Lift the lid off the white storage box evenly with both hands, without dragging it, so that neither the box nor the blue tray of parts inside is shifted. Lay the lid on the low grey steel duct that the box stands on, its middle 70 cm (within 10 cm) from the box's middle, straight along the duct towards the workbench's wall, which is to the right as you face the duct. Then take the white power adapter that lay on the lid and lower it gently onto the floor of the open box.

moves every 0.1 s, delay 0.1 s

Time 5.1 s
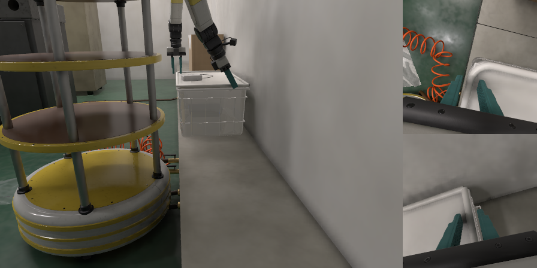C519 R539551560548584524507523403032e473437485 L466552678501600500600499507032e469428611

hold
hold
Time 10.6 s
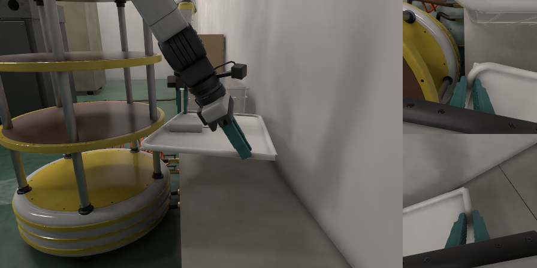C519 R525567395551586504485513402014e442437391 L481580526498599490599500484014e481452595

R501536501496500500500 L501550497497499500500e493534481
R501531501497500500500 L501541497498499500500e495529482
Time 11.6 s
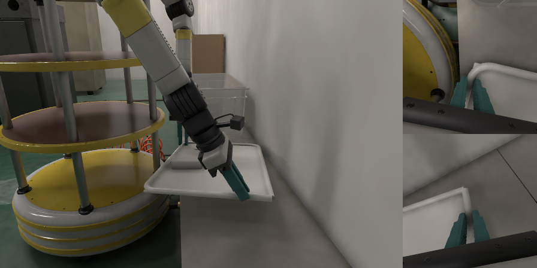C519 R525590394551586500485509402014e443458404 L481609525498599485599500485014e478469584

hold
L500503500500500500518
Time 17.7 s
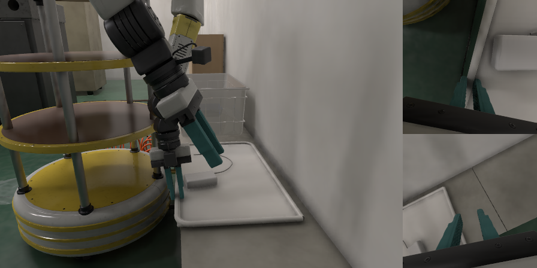C519 R506554371551586499485508401032e424421375 L481610424513598488599488507014e488461460

Le484498485
R500499500
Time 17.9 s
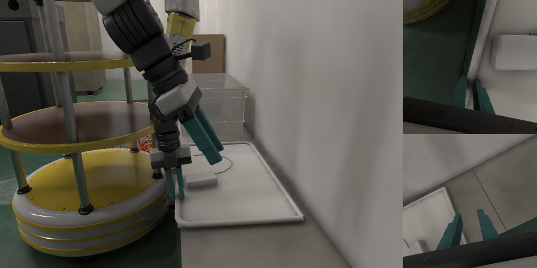C519 R506553371551586499485508401032e424420375 L482610423513598488599488507014e486460457

hold
hold
hold
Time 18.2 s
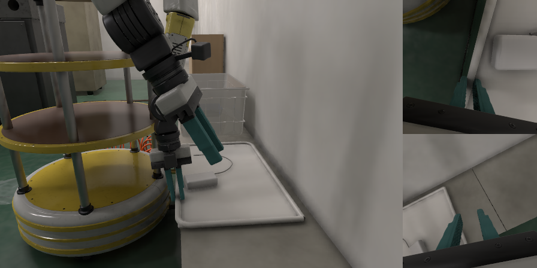C519 R506553371550586499485508401032e424420375 L482610423513598488599488507014e486460457

hold
hold
hold
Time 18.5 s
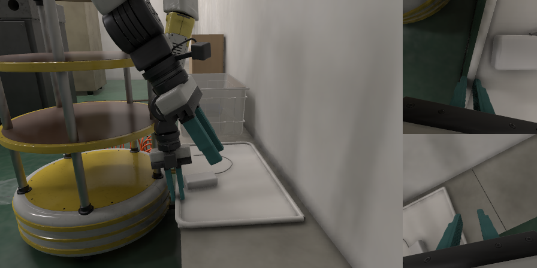C519 R506553371550586499485508401032e424420375 L482611423513598488599488507032e485460457

hold
hold
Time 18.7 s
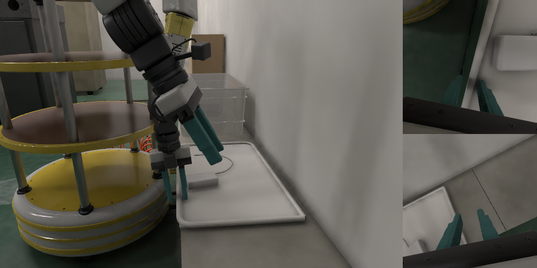C519 R506553371550586499485508401032e424420375 L482611423513598489599487508032e485460456

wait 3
R500499502
hold
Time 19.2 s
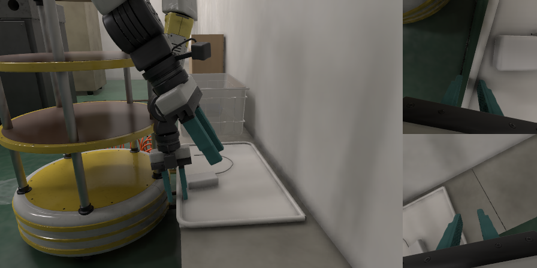C519 R506553371550586499485508401032e424420375 L482611423513598489599487508032e485460456

hold
R500499501 L499496503
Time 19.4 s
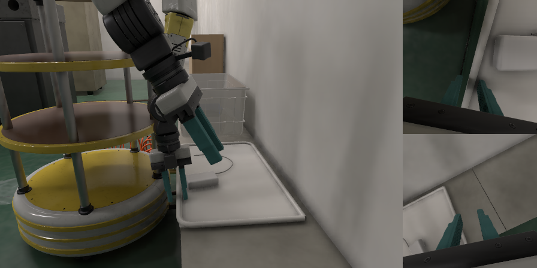C519 R506553371550586499485508401032e425420375 L482611423513598489599487508032e485460456

L498489504500501500503
L498477505501504500500
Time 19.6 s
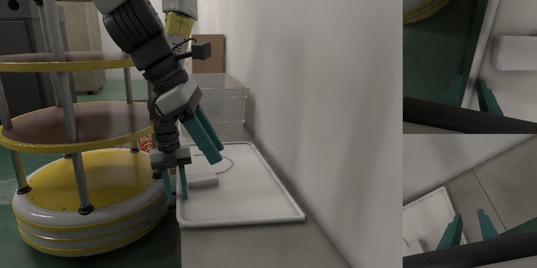C519 R506553371550586499485508401032e425420375 L482609424513598489599487507032e487458456

L499470509502509499510
L503477513503516498500
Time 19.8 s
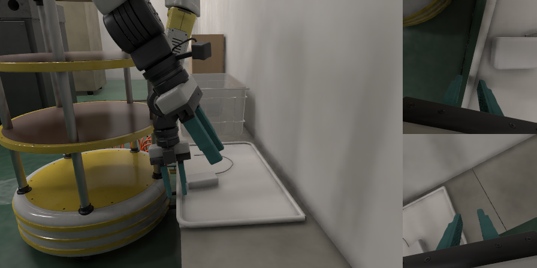C519 R506553371550586499485508401032e425420375 L481604425513599489599487503036e491452455

R500499501 L506488515505521498508
L507494516506524497500
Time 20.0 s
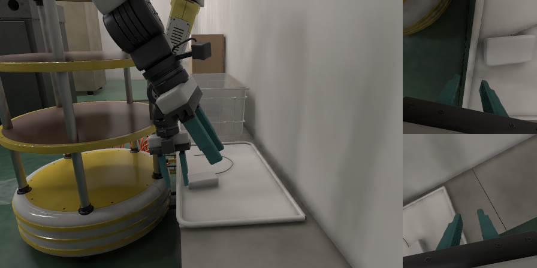C519 R506553371550586499485508401032e424420375 L482600428514599490598485489050e491448453

L508494515507525496508
L508495516507524496500
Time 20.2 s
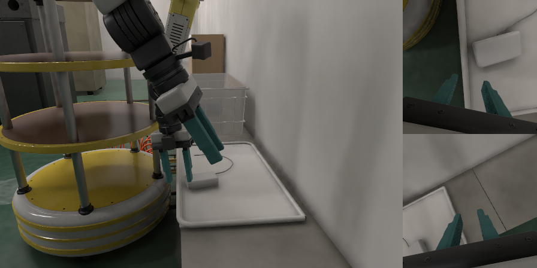C519 R506553371550586499485508401032e425420375 L484599431515599492594484470058e489445450

L508495515506524497508
L508495515506524497500
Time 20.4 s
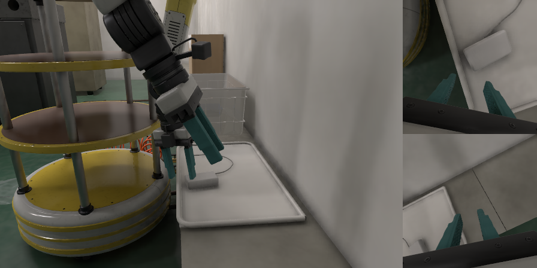C519 R506553371550586499485508401032e425420375 L486597434516598494586483452066e488443448

L507495515506524497507
L508495515506524497500
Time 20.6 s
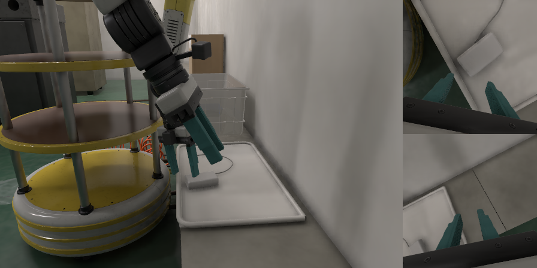C519 R506553371550586499485508401032e425420375 L488596437517598495575484436073e486442446

L508495515506524496508
L508495514506523496500
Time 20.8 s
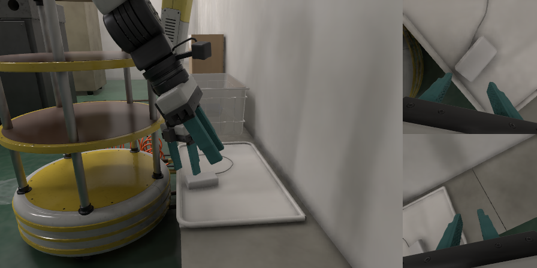C519 R506553371550586499485508401032e425420375 L489595440519598496562485423081e484441444

L507496513506522497500
L506497510504517498500
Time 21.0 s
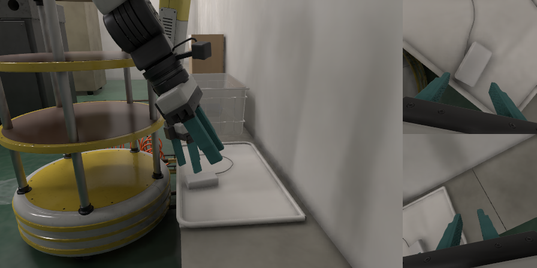C519 R506553371550586499485508401032e425420375 L491594443521598497547487412081e482440442

L503498507503511499500
L501499504501505499500
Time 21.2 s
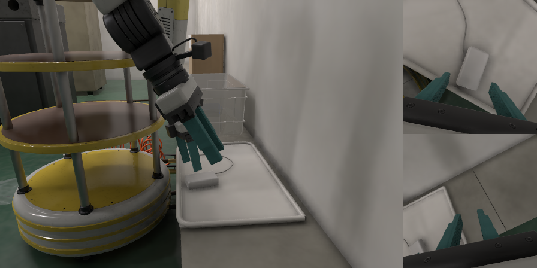C519 R506553371550586499485508401032e425420375 L492594445522597497536489407081e481440442

L500499502500501499503
hold
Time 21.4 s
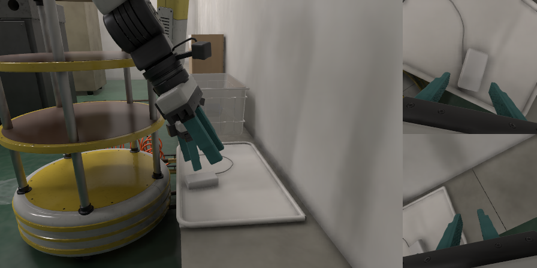C519 R506553371550586499485508401032e425420375 L492594446523597497533489406081e481440442

hold
hold
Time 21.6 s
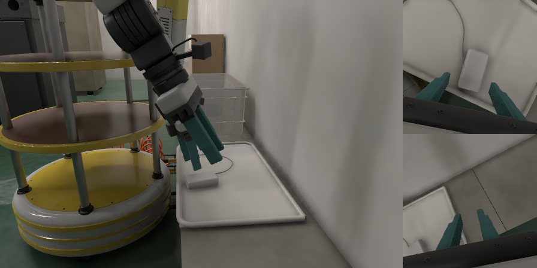C519 R506553371550586499485508401032e425420375 L492594446523597497533489406081e481440442

hold
hold
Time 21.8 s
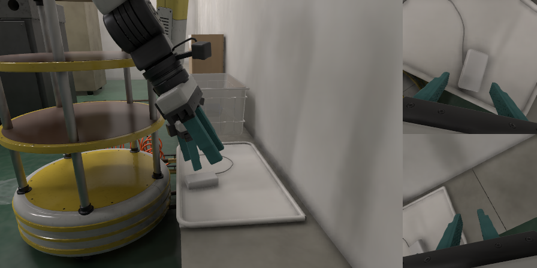C519 R506553371550586499485508401032e425420375 L492594445523597497533489406084e481440442

hold
L502505500500501500500
L504511499500503500500
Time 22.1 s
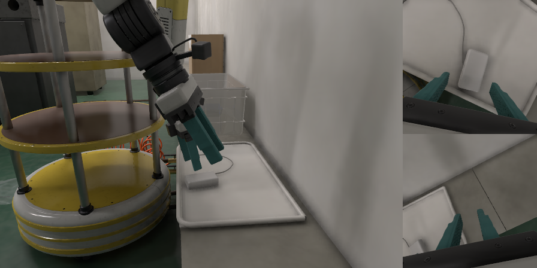C519 R506553371550586499485508401032e425420375 L493594445523597497533489406084e481441442

L505517499500504500500
L506521499500504500500
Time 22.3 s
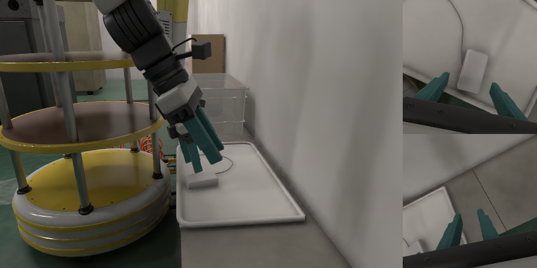C519 R506553371550586499485508401032e425420375 L494597445523597497531490405084e480444443

L506521499
L505520499499501500500
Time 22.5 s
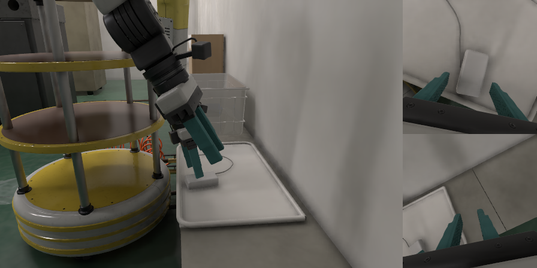C519 R506553371550586499485508401032e425420375 L495602445523597497528490405084e479449445

L504516500
L503512501
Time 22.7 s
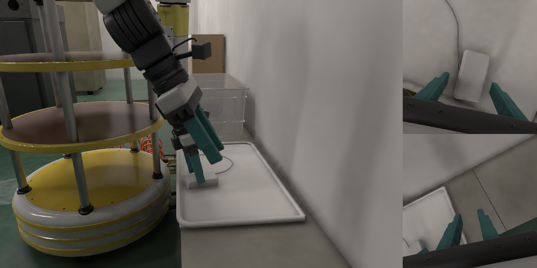C519 R506553371550586499485508401032e425420375 L496606444523597496528490404084e478453446

L502506500500500500500
hold
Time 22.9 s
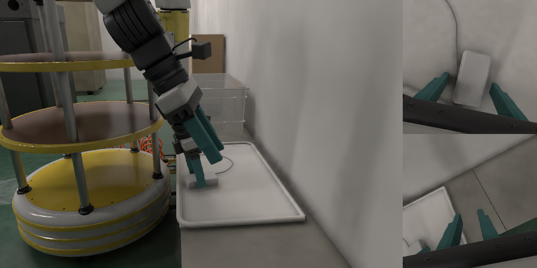C519 R506553371550586499485508401032e425420375 L497609444523597496528490404084e477454447

hold
L500500500499500500460
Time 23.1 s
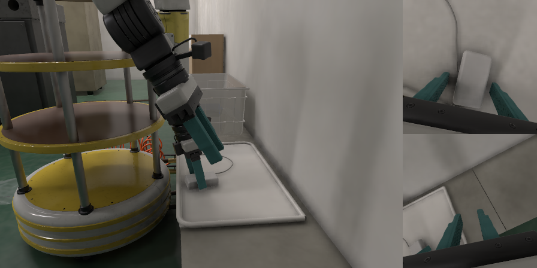C519 R506553371550586499485508401032e425420375 L497609444523597496528490404084e477454447

L500500500499500500460
L500500500499500500460
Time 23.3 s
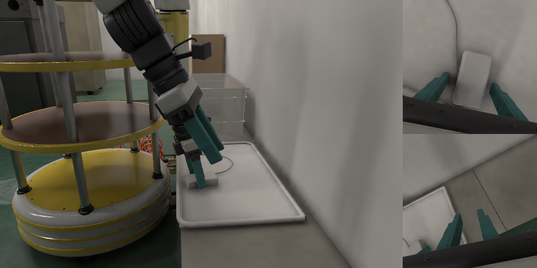C519 R506553371550586499485508401032e425420375 L497609444522597496528490404084e478454447

hold
hold
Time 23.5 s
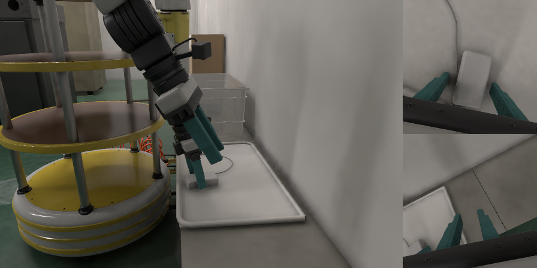C519 R506553371550586499485508401032e425420375 L497609444522597496527490404074e478454447

L499500501500500500460
L499500501500500500490
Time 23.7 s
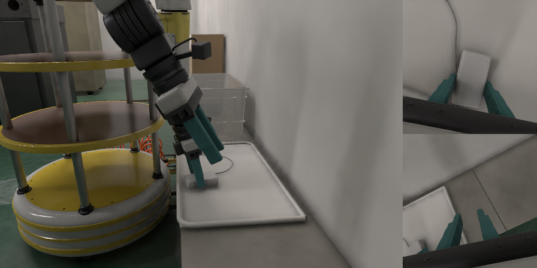C519 R506553371550586499485508401032e425420375 L497609444523597496528489404056e478454447

L500500501500500500490
L500499501500500500490
L500494501
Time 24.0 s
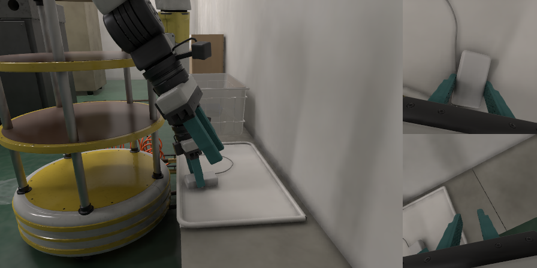C519 R506553371550586499485508401032e425420375 L497609444523597496528489404056e478454447

L500487500
L500477500e503478489
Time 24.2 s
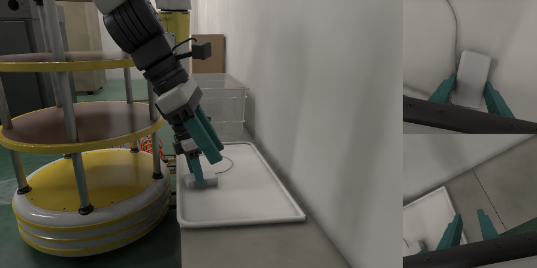C519 R506553371550586499485508401032e425420375 L497607444523597496528489404056e479452447

L501470500e505472488
L501474501e505476491
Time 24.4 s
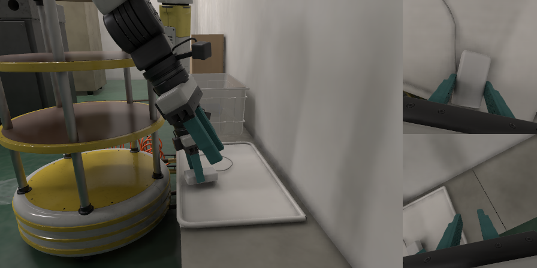C519 R506553371550586499485508401032e425420375 L496601444523597495527489404056e481445444

L500483501e503484495
L499491501
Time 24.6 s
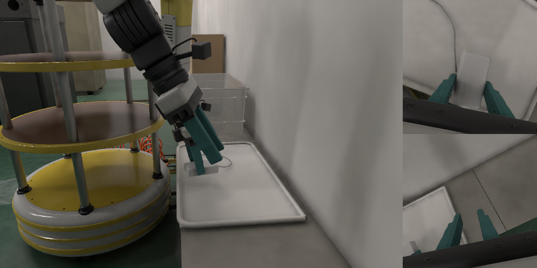C519 R506553371550586499485508401032e425420375 L497596444523597496527489404056e482441443

L500497501
hold
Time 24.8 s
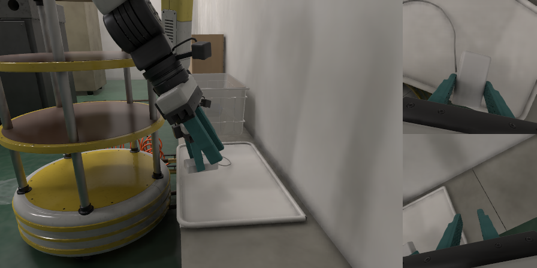C519 R506553371550586499485508401032e425420375 L496595444522597496528489404056e482441443

hold
L501493504500499500500
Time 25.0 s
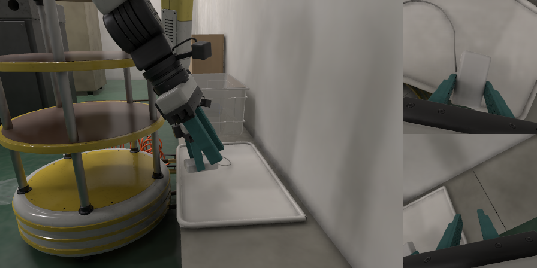C519 R506553371550586499485508401032e425420375 L497595444523597496528489404056e482441443

L503485508500497500500
L505472514500494500500
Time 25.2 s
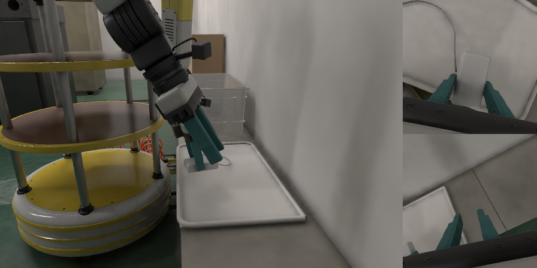C519 R506553371550586499485508401032e425420375 L497593445523597496529489405056e484438443

L506460521500491500500
L509449527500488500500
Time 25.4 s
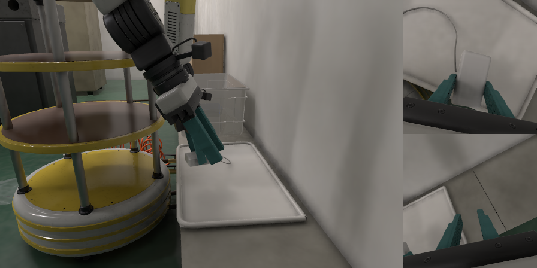C519 R506553371550586499485508401032e425420375 L498586449523597497534489406056e489430444

L510444531500487500500
L510443534501486500500
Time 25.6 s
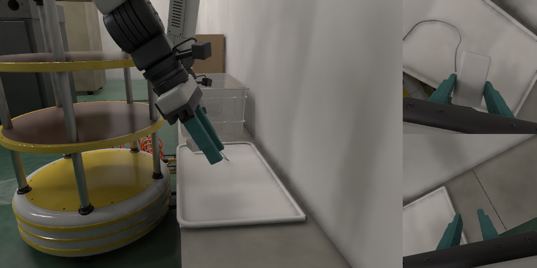C519 R506553371551586499485508401032e425420375 L501574455523597499542489410056e496418447

L509444538501486500500
L508448543500485500500
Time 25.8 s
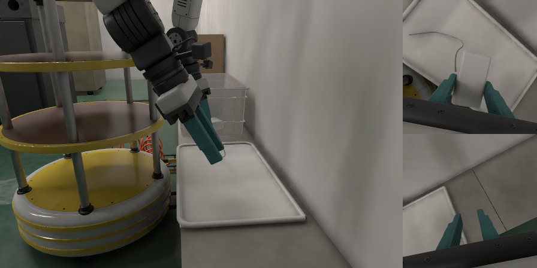C519 R506553371551586499485508401032e424420375 L503561462523597502552489415056e502406452

L507452548500484500500
L506457553501483500500e522462536
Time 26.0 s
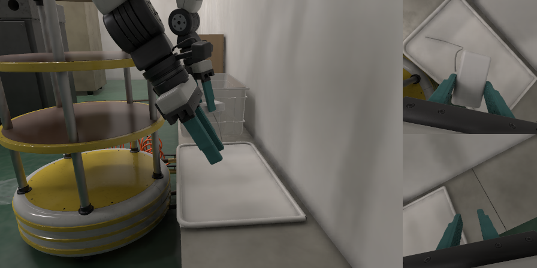C519 R506553371551586499485508401032e424420375 L504550472523597504561489422056e508396460

L505462557501483500500e522467540
L503469561500483500500e523474547
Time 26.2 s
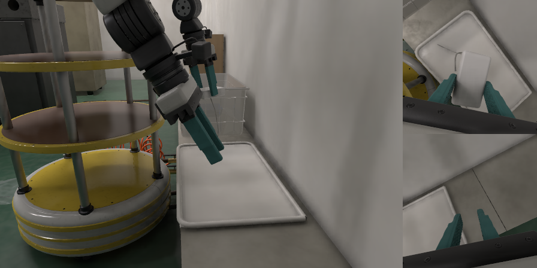C519 R506553371551586499485508401032e424420375 L506541484522597507571489430056e514389469

L501474564500483500500
L501477565500483500500
